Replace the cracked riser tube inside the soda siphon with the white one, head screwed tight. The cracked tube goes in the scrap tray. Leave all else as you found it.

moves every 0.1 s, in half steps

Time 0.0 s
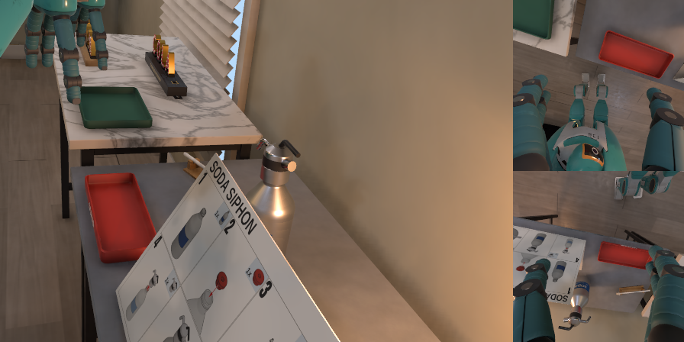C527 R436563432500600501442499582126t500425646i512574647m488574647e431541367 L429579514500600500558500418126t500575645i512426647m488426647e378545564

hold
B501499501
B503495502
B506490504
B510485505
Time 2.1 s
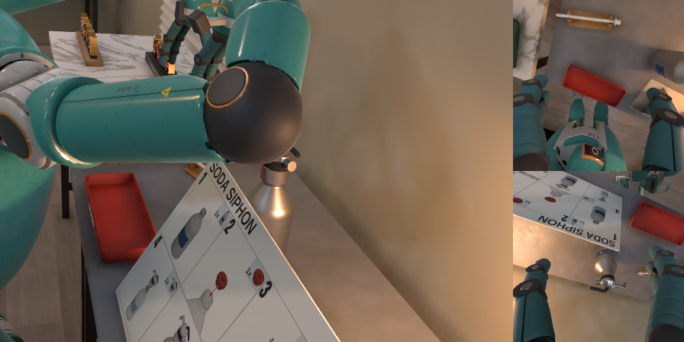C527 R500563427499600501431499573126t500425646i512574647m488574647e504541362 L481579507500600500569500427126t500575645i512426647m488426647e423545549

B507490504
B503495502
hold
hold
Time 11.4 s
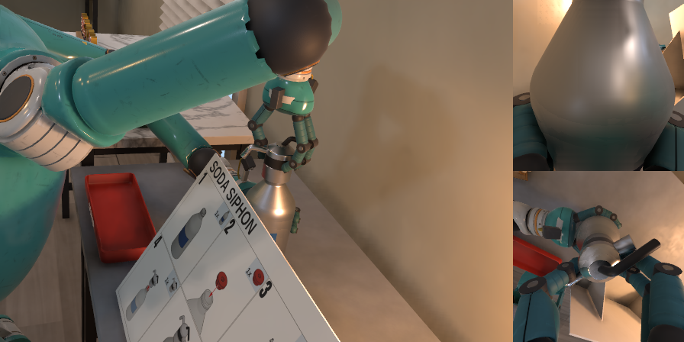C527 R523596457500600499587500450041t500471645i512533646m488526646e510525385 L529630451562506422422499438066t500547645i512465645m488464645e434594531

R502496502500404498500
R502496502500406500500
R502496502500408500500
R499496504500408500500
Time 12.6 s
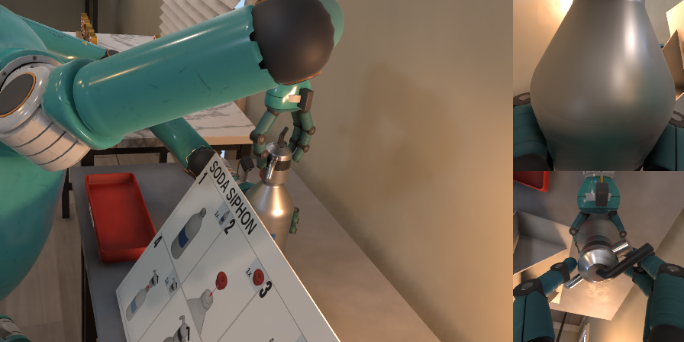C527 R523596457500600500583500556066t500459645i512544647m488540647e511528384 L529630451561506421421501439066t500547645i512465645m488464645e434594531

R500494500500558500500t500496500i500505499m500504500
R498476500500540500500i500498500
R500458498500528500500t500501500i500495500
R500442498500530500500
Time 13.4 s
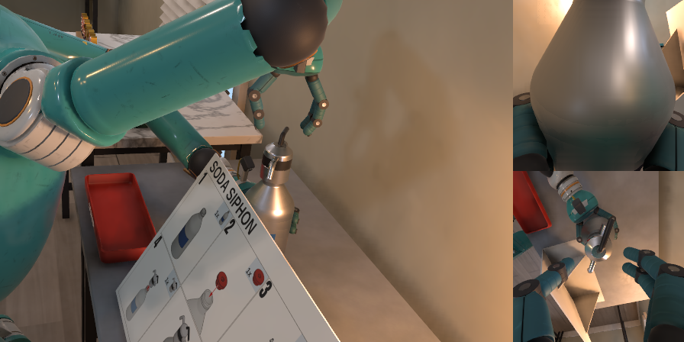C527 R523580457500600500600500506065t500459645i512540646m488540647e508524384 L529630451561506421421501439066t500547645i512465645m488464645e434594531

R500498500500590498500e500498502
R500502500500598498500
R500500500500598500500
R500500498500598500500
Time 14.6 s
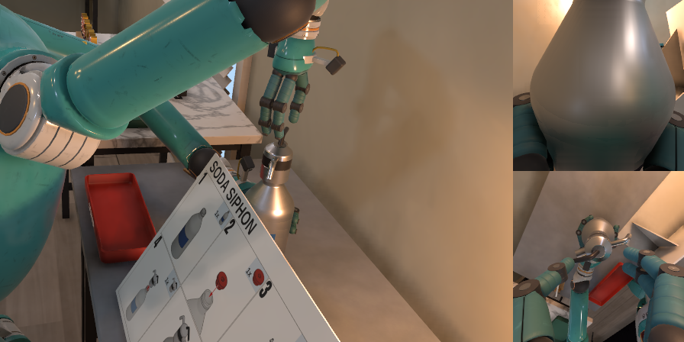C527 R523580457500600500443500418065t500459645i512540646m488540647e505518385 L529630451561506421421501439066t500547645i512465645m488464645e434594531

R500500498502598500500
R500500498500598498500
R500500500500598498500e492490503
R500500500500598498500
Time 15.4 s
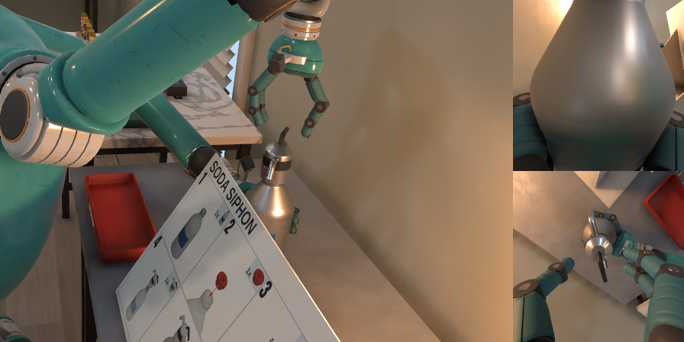C527 R523580457500600500414500551065t500459645i512540646m488540647e501513387 L529630451561506421421501439066t500547645i512465645m488464645e434594531

R500498500500576498500
R500502500500536500500 Lt500476497i500517498
hold
R500500500
R502500498500500500500
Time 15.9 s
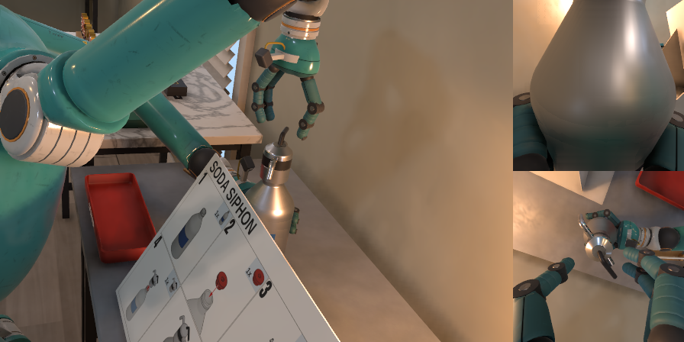C527 R523580457500600500429501571065t500459645i512540646m488540647e501513387 L529630451561506421421501439066t500547645i512465645m488464645e434594531

R502504500500502500500 Li500519498
R500510500500506500500
R498520500502512500500 Li500517499
R500534500502520500500
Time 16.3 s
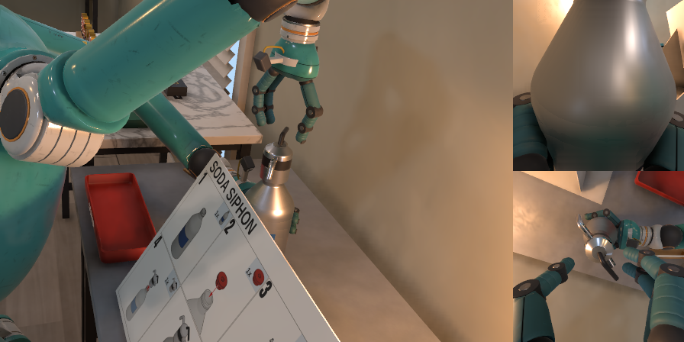C527 R523582457500600500433500574065t500459645i512540646m488540647e501514387 L529630451561506421421501439066t500548645i512465645m488464645e434594531

R500546498500524500500e510508503
R498554500500522500500
R500550500502514500500
R500538500 Li500518498
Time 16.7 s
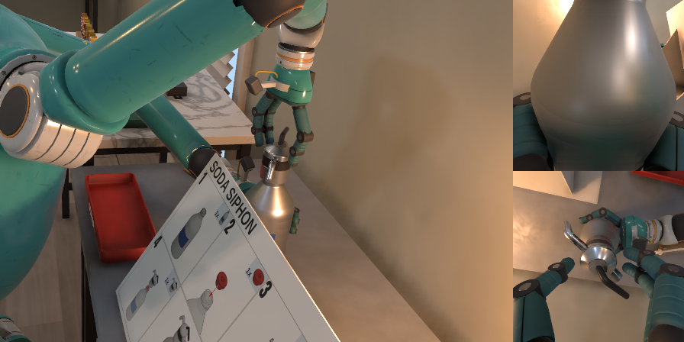C527 R523593457500600500445500584065t500459645i512540646m488540647e503515388 L529630451561506421421501439066t500548645i512465645m488464645e434594531

R500524500500510500500t500502500i500498500m500498500
R500510500500524500500t500509499i500493499m500493499e508510499
R500502500500524500500t500503500i500498500m500498500e509514493
R500500498500512500500t500510499i500492499m500492499
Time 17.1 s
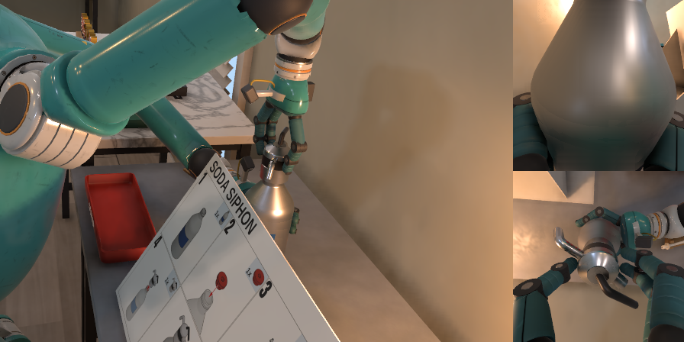C527 R522596457500600500456500590055t500464645i512536646m488536646e504517388 L529630451561506421421501439066t500548645i512465645m488464645e434594531

Rt500498501i500501501m500501501
Rm500501500
Rt500499500i500496500m500500501
Rt500501500i500495500m500499500
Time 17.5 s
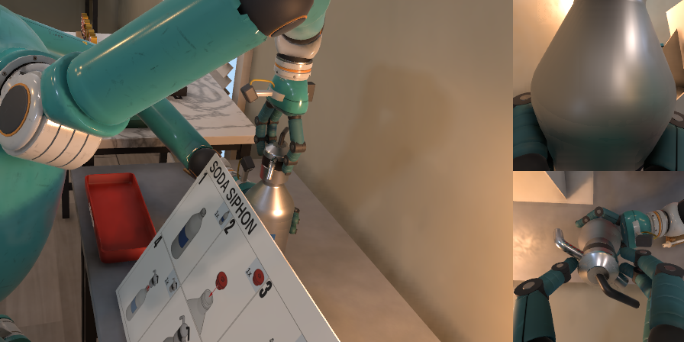C527 R522596457500600500458500591055t500463646i512536647m488536647e504517388 L529630451561506421421501439066t500548645i512465645m488465645e434594531

Rt500501500i500495500m500499500
Ri500495500
Rt500499500i500495500m500501500
Rt500501500i500499500m500499500
Rt500511498i500493499m500491499
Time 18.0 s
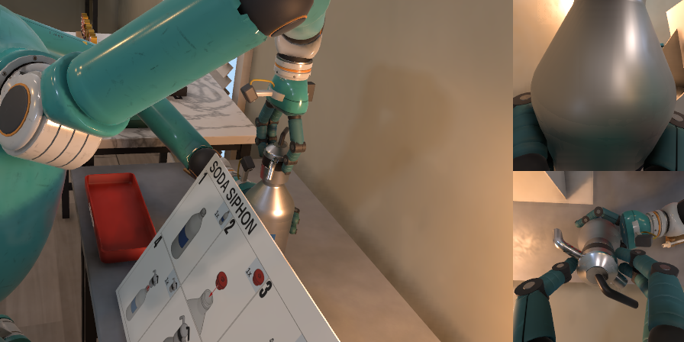C527 R522596457500600500458500591050t500465646i512530647m488535647e504517388 L529630451561506421421501439066t500548645i512465645m488465645e434594531

Rt500522494i500485496m500483496
Rt500528490i500478493m500478494
Rt500526491m500481495
R500498500500476500500t500528491i500476493m500479495
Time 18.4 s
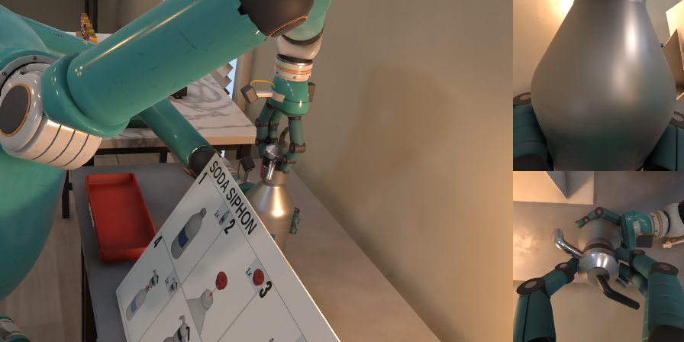C527 R522596457500600500455500589043t500469645i512528646m488530646e504517388 L529630451561506421421501439066t500548645i512465645m488465645e434594531

R500498502500434500500t500527491
R500498502500404500500
R500498500500394500500
R500498500500392500500
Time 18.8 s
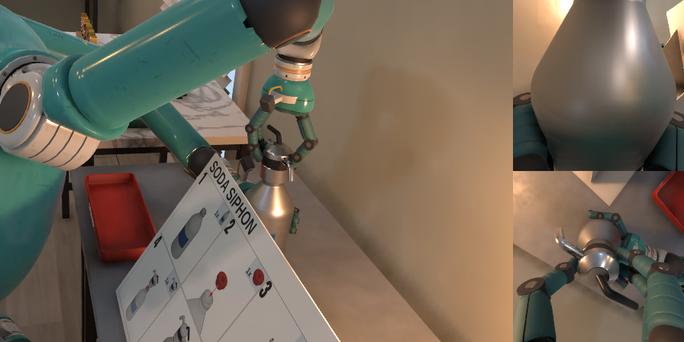C527 R523596457500600500408500539042t500469645i512528646m488530646e506519387 L529630451561506421421501439066t500548645i512465645m488465645e434594531

R500498500500392502500e513518494
R500498502500392502500
R500498500500392500500
R498498500500392500500
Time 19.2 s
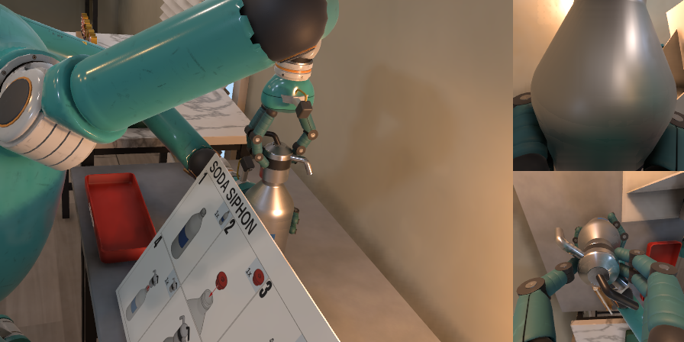C527 R523596457500600500409500459042t500469645i512528646m488530646e508522385 L528630451561506421421501439066t500548645i512465645m488465645e434594531

R498498500498392500500
R500498502498392502500e508514497
R500498502500392502500
R500498500500392502500
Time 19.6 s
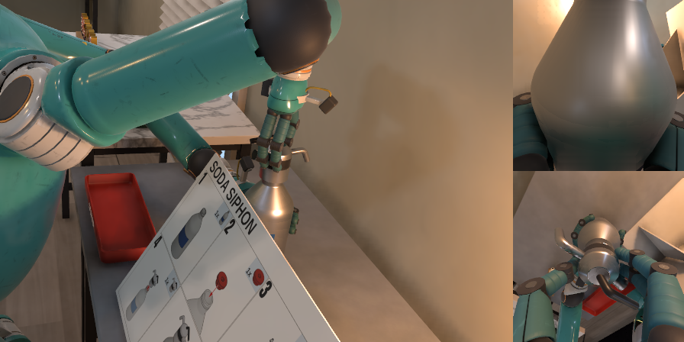C527 R523596457500600501467501406043t500469645i512528647m488530646e510525385 L528630451561506421421501439066t500548644i512465645m488465645e434594531

R498498500498392500500
R498498500498392500500
R498498500498392502500 Li500519497
R500498498498392502500
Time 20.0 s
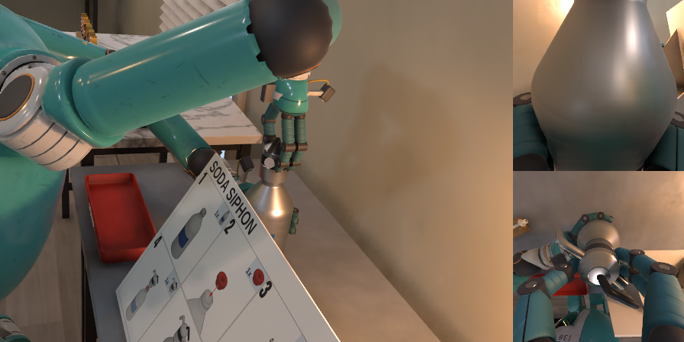C527 R522596457500600501546501411043t500470645i512528647m488530647e510526384 L528630450561506421421501439065t500548644i512466645m488465645e434594531

R500498498498392502500e506510499
R500498500498392500500 Lt500475498i500517498
R500498500498392500500
R500498500498390500500
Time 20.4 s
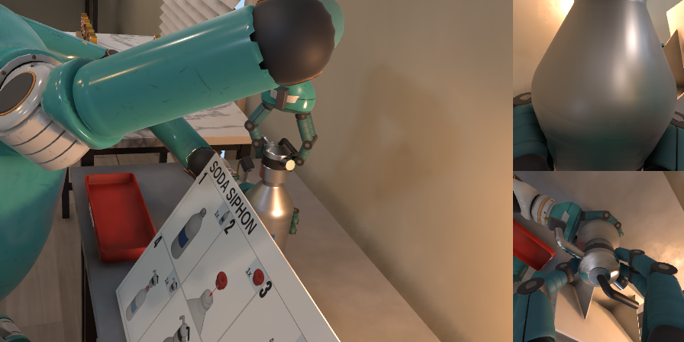C527 R522596457499600501596501473043t500470645i512528647m488530647e511528384 L529630450561506421421501439066t500548644i512466645m488465645e434594531

R500498500498392500500
R500498498498392500500e504510499
R500498500500392500500
R500498500500392500500t500514497i500487497m500490498
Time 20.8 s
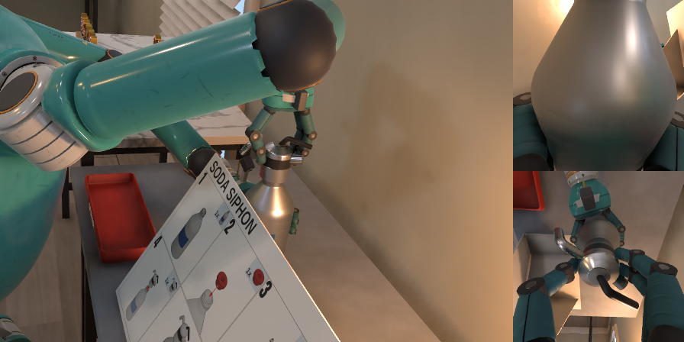C527 R522595457499600500585501552043t500469645i512528647m488530647e512529384 L529630450561506421421501439066t500548645i512466645m488465645e434594531

R500498500500392498500t500501500i500499500m500500501
R500498500500416498500t500499500i500501500m500501500
R500500500500460500500t500498500i500503500m500503500
Rt500497500i500503500m500504500
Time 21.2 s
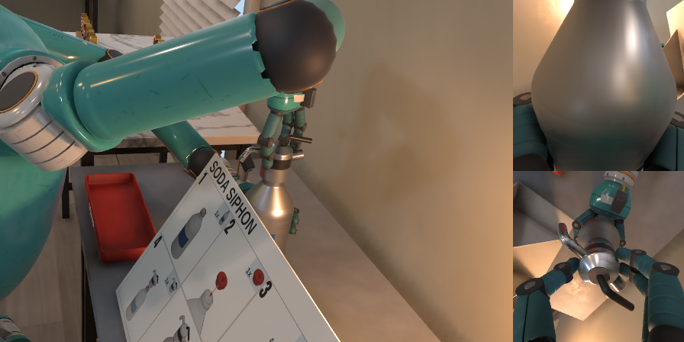C527 R522595457500600501551500586048t500467645i512531647m488533647e512530384 L529630450561506421421501439066t500548644i512466645m488465645e434594531

Rt500492500i500510500m500508500
Rt500491500
Rt500494500m500505499
hold
R502502500
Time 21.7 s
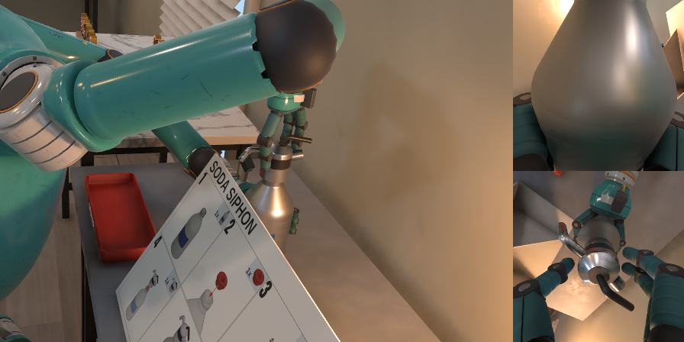C527 R522595457500600500552500586064t500459645i512540647m488540647e512530384 L529630450561506421421501439066t500548644i512466645m488465645e434594531

hold
hold
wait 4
R500498500
R500486500
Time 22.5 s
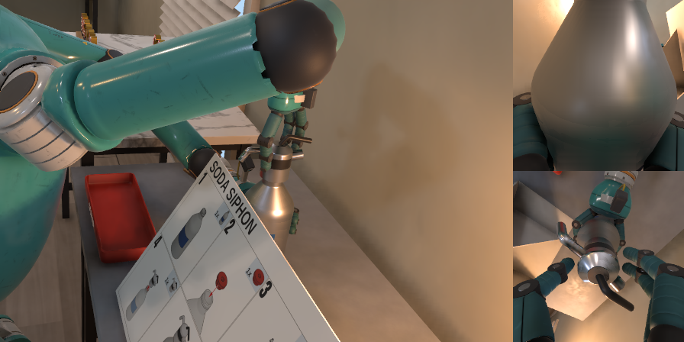C527 R523595457500600500552500586064t500459645i512540647m488540646e512530384 L529630450561506421421501439066t500548644i512466645m488465645e434594531

R500468500
R500448500
R500434500
R500442500
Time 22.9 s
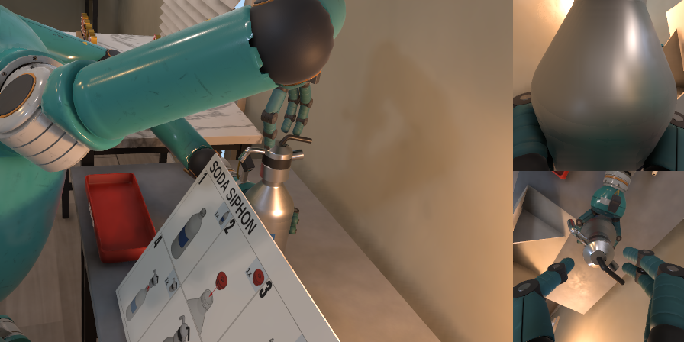C527 R523583457500600501551499586064t500459645i512540647m488540646e511528383 L529630451561506421421501439066t500548644i512466645m488465645e434594531

R500460500498506500500
R500480500498542500500e501498504
R500496500500582500500
R502502500500602500500
